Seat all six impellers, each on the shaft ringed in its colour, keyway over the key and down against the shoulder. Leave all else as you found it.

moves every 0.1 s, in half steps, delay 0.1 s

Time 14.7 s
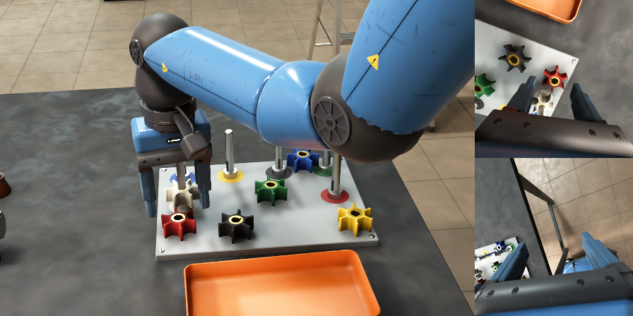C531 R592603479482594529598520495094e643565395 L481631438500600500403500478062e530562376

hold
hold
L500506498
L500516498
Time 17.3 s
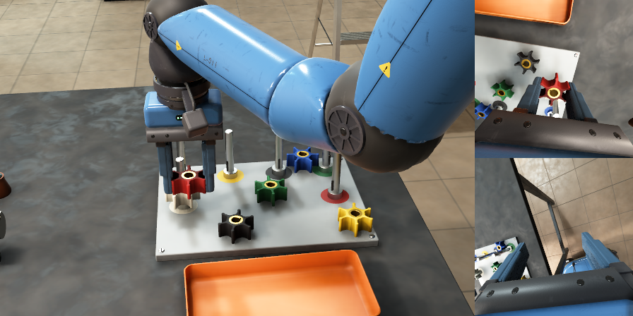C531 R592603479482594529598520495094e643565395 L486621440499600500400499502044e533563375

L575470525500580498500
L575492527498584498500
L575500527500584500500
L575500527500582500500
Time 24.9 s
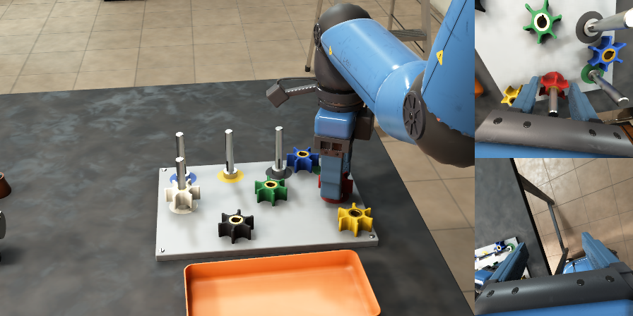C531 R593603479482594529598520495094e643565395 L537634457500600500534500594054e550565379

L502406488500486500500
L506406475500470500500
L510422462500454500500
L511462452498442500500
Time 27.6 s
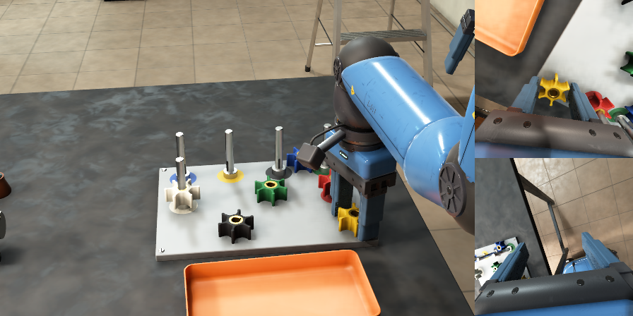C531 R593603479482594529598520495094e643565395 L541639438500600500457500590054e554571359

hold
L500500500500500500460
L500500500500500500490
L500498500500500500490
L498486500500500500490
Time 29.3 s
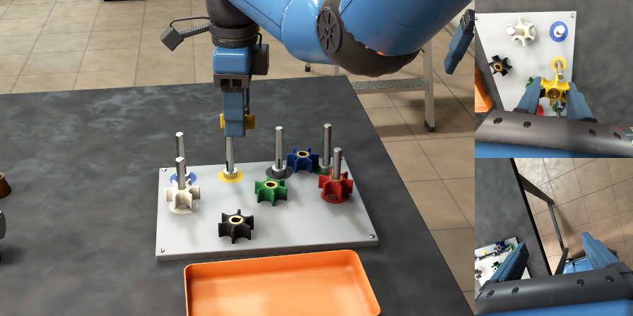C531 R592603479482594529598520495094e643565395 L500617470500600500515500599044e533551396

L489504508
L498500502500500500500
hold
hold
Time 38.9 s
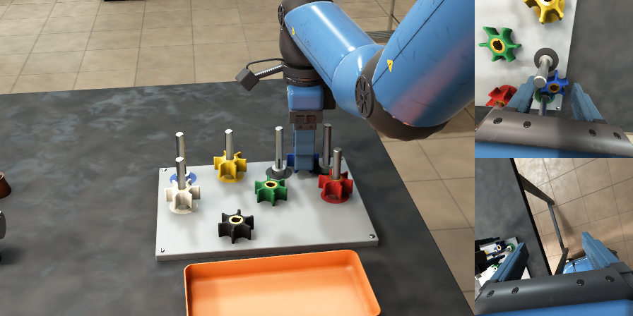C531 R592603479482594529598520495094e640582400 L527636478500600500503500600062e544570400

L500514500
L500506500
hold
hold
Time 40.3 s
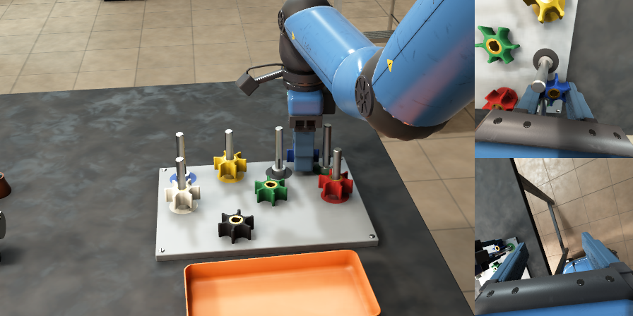C531 R592603479482594529598520495094e640582400 L527636478500600500503500600044e544570400

L500402498498498500500
L498398498498492500500
L492412499498482500500
L481444497500462500500
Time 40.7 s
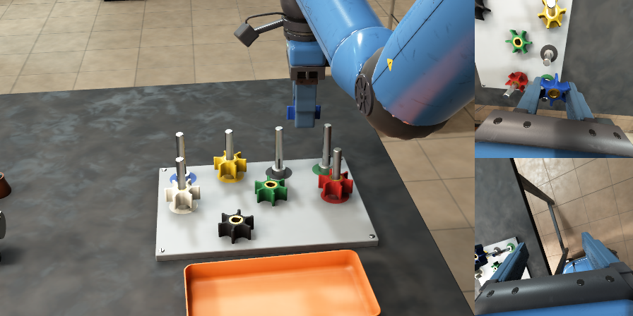C531 R593603479482594529598520495094e640582400 L526616478500600500499500600044e544570400

L473474496500444500500
L467492495500430500500
L463498494500424500500
L460500492500422500500
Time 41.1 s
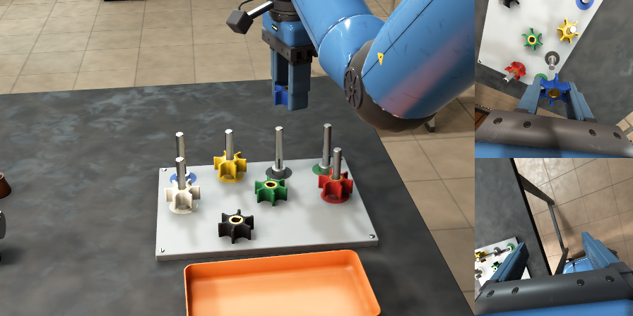C531 R592603479482594529598520495094e640582400 L520611477500600500455500589044e541569401

L463500494500420500500
L463498494500420500500
L463498494500420500500
L463498494500420500500
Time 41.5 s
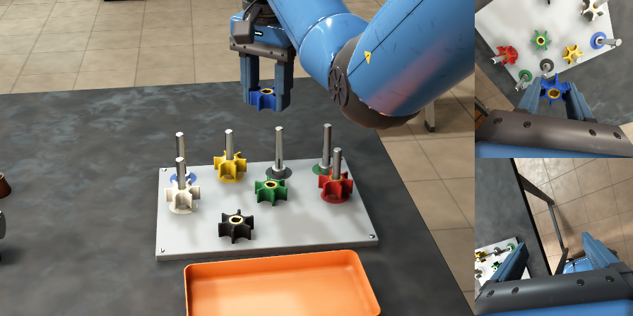C531 R593603479482594529598520495094e640582400 L511611476500600500412500548044e537568401

L463498494500420500500
L463500494500420500500
L462500492500420500500
L462498492500420500500
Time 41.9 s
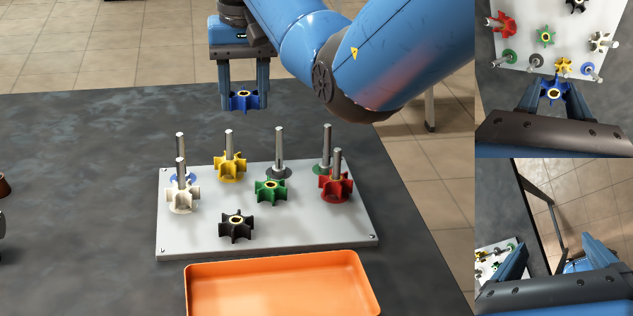C531 R592603479482594529598520495094e640582400 L503611474500600500401500488044e533566401

L463498494500420500500
L463498494500420500500
L461500494500420500500
L463500494500420500500
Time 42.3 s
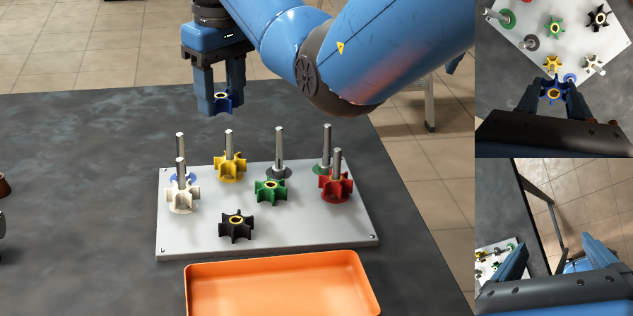C531 R592603479482594529598520495094e640582400 L495611473501600500426500433044e529564402

L463498494500420502500
L463498494500420502500
L462500492500420500500
L465508493500426500500
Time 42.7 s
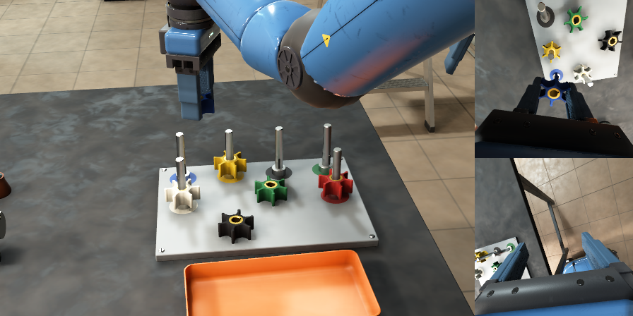C531 R592603479482594529598520495094e640582400 L486611472500600500479500402044e525562402

L469518495500434500500
L479530495500452500500
L488536498502472500500
L494524499502486502500
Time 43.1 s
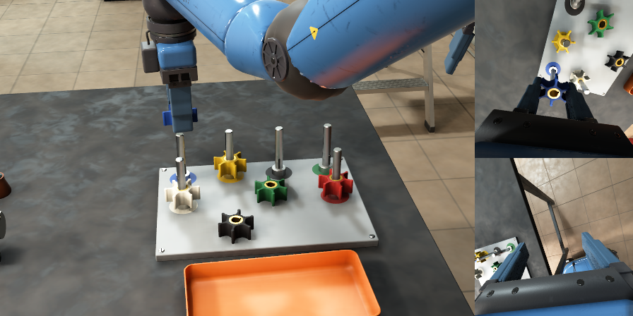C531 R592603479482594529598520495094e640582400 L480616471501600500522499402044e521560402

L498506498500496502500
hold
L502498500
L502500500
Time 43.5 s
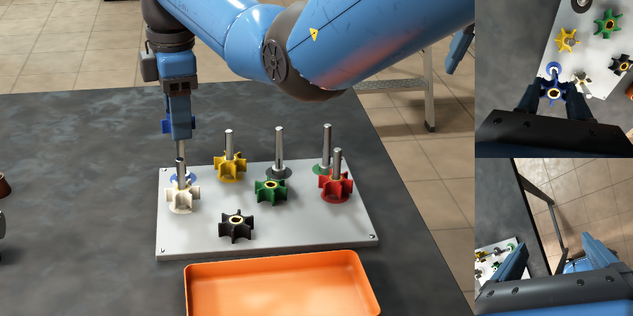C531 R593603479482594529598520495094e640582400 L480618470500600500525500403044e521560402

hold
L500500500500498500500
L500502500500492500500
L502504500500492500500
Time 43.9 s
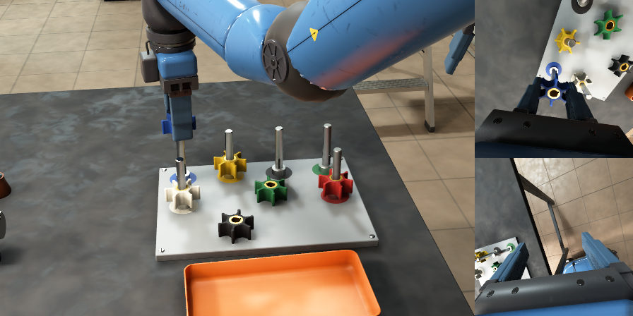C531 R592603479482594529598520495094e640582400 L480618471500600500527500404044e521560402

L502506500500496500500
L500510500
L500510500
L502510500
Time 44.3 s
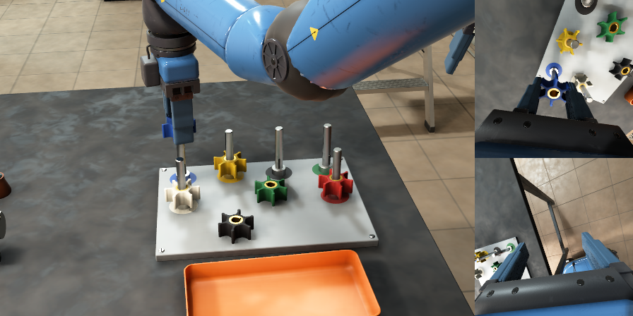C531 R592603479482594529598520495094e640582400 L480620471500600500529500404044e521560402

L502510500
L502510500
L502510500
L502510500
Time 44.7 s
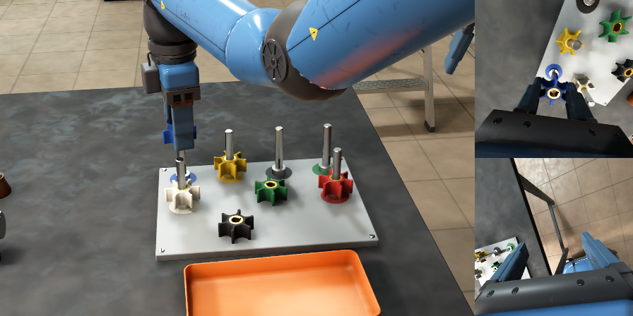C531 R592603479482594529598520495094e640582400 L480623471500600500529500404044e521560402

L502510500
L502508500
L502508500
L502510500
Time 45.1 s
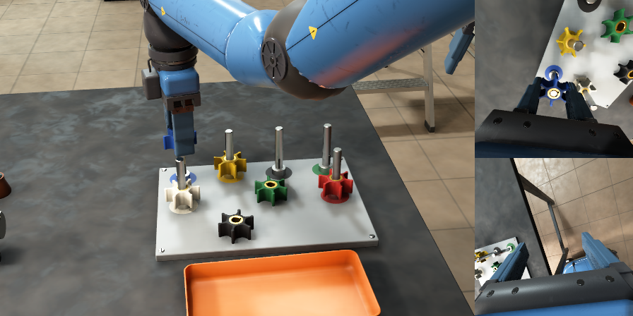C531 R592603479482594529598520495094e640582400 L480625471500600500529500404044e521560402

L502510500
L502508500
L502508500
L502510500
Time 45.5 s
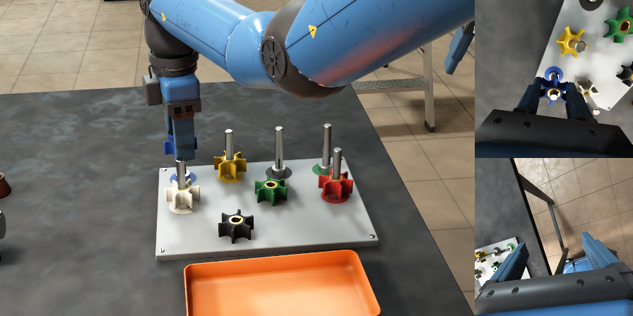C531 R592603479482594529598520495094e640582400 L480627471500600500529500404044e521559402

L502510500
L502510500
L502510500
L502510500
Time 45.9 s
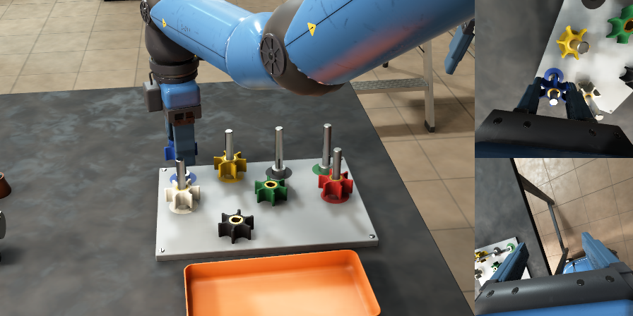C531 R592603479482594529598520495094e640582400 L480630471500600500529500404044e521559403

L502508500
L502508500
L502510500
L502510500
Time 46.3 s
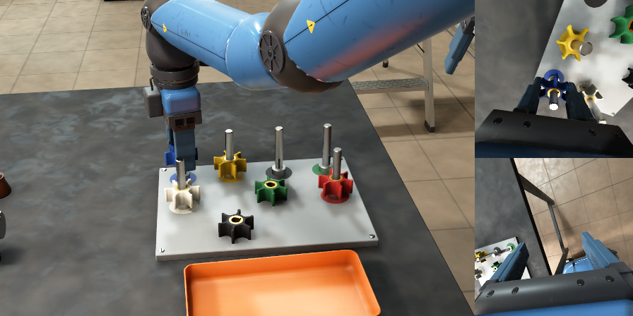C531 R592603479482594529598520495094e640582400 L480632471500600500529500404044e520558403

L502514500
L502520500
L502524498
L500502500
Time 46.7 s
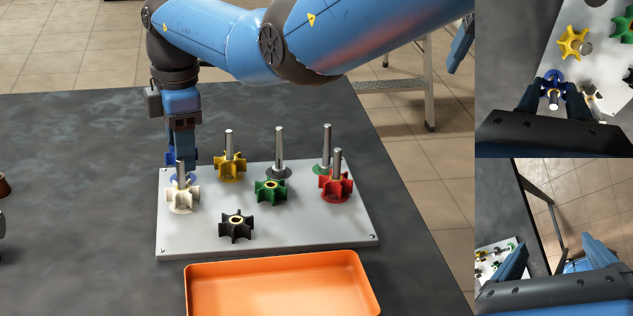C531 R593602479482594529598520495094e640582400 L480632471499600500529500404044e520557404

hold
hold
hold
hold
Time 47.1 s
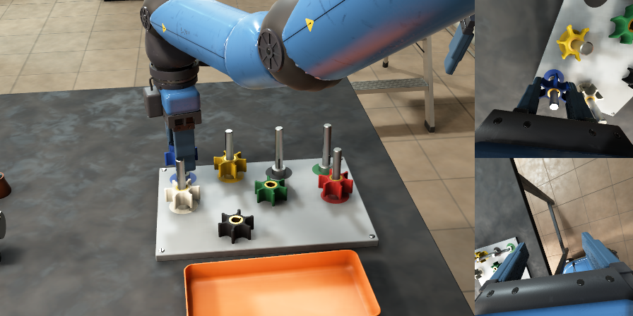C531 R592603479482594529598520495094e640582400 L480632471500600500529500404044e520558403

hold
L502506500500494500500
L502508500500490500500
hold
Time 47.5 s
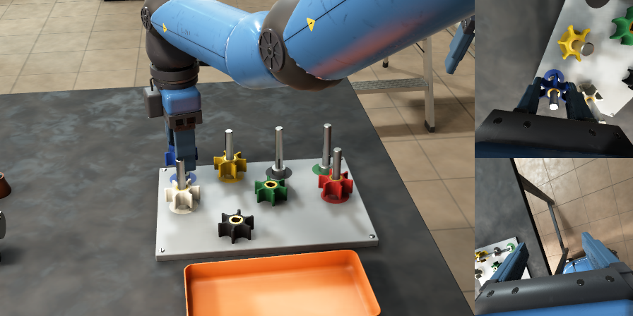C531 R593603479482594529598520495094e640582400 L480632471500600500532500405044e520558403

hold
L502510500500498498500
hold
hold
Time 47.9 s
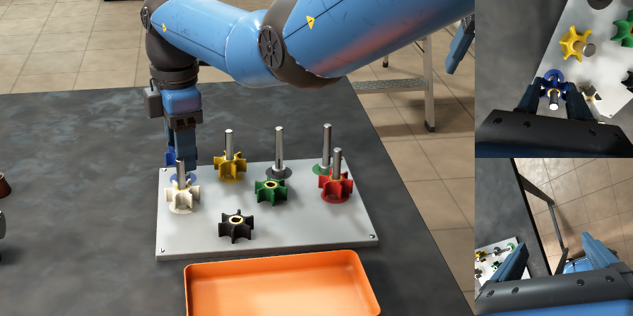C531 R593603479482594529598520495094e640582400 L480632471500600500534500406044e520558404

L502510500500494500500
L502510500500490500500
L502510500502492500500
hold
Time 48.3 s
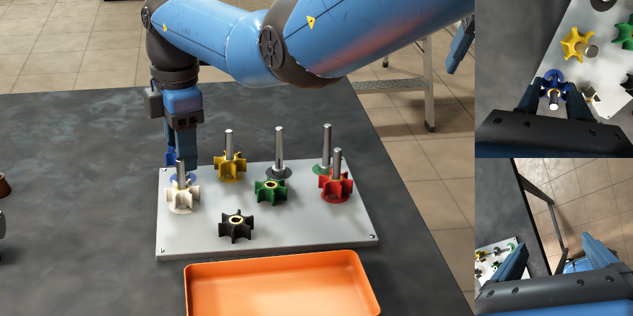C531 R593603479482594529598520495094e640582400 L480632471499600500538500407044e520558404

hold
L502510500500508500500
L502510500500516500500
L502510500500520500500
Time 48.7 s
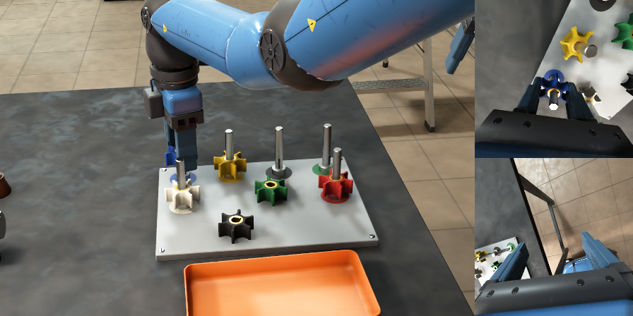C531 R593603479482594529598520495094e640582400 L480632471500600501535501406044e520558403

L502510500500518498500
L502510500500510498500
L502510500500504500500
hold
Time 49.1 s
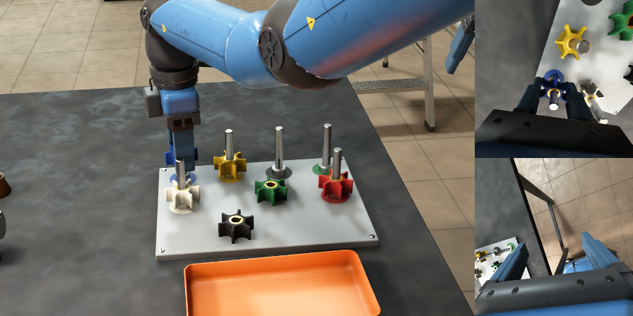C531 R593603479482594529598520495094e640582400 L480632471500600500525500403044e520558404

L502508500
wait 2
L502508500500506498500
L502508500500510498500
hold
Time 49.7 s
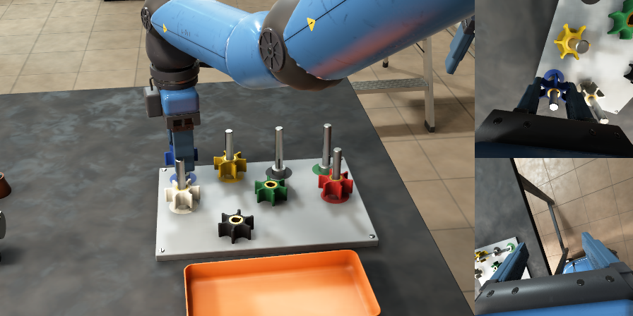C531 R593603479482594529598520495094e640582400 L480632471500600500523500403044e520558404

hold
hold
L502508500502506500500
L502508500502510500500
